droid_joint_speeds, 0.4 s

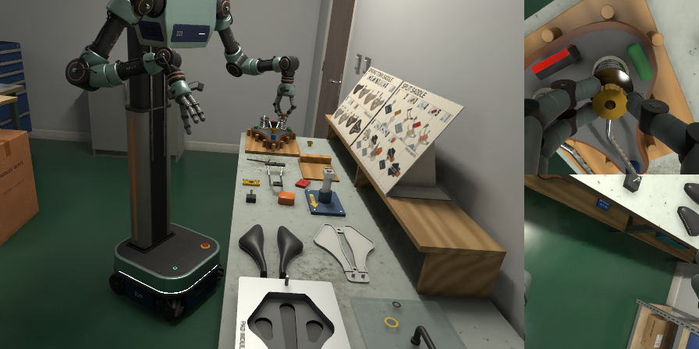R joints -28 26 143 7 -81 53, 379 -300 208, 55 -11 -83, 68 -51 52, 126, tips 0 -75 146, 12 74 147, -12 74 147. L joints -4 37 111 38 -103 -168, 391 377 137, 0 0 -100, 100 -2 0, 19, tips 0 19 145, 12 -16 146, -12 -17 146. Torso joints 858. Base. Camera 1164 -1299 557, -42 83 -38, 87 49 9

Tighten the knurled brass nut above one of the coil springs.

[0.00, 0.00, 0.00, 0.00, 0.00, 0.00, 0.00, 0.000, 0.000, 0.000, 0.000, 0.000, 0.000, 0.000, 0.000, 0.000, 0.00, 0.00, 0.00, 0.00, 0.00, 0.00, 0.78, 0.000, 0.046, 0.012, 0.000, -0.036, 0.009, 0.000, -0.033, 0.009, 0.000, 0.000, 0.000, 0.000]
